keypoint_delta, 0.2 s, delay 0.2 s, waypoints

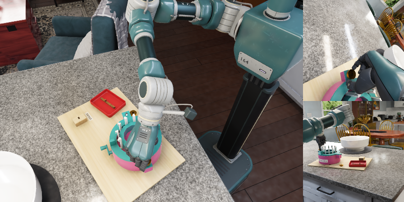R -18 613 308, -3 100 5, -34 4 -94, 19, tips 15 23 124, 15 71 125, 7 43 74, -10 40 65, -22 40 59. Base. Camera 721, 0 75 66, 100 1 0

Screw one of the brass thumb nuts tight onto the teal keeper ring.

R499500501499500493502500506t500504500i500496500m499499499r500500501l501499501 B500500500
